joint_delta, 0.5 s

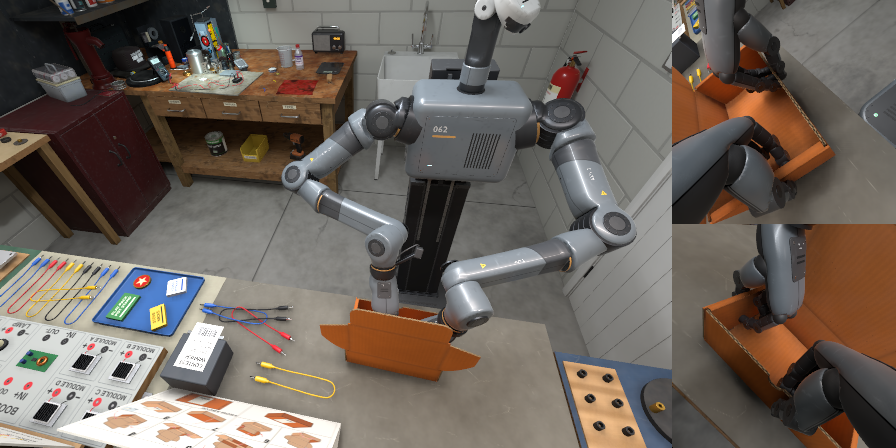R joints 18 58 -47 129 31 -76 59, 454 -160 46, -22 0 -97, 97 11 -22, 0, tips 17 37 123, 24 52 124, 6 49 123, -12 45 119. L joints 62 27 -71 88 73 -71 -22, 524 -32 34, 1 37 -93, 2 93 37, 0, tips 16 -34 122, 24 -55 122, 6 -44 65, -14 -44 59. Torso joints 723. Base. Camera 920 -190 831, -70 -15 -70, -16 99 -4

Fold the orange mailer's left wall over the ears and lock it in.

R498496493489504503496500t505534482i498480490m500493496r500498499 L493491494478497509492500t502489497i500506497m500499499r500500498 T498 B500500500
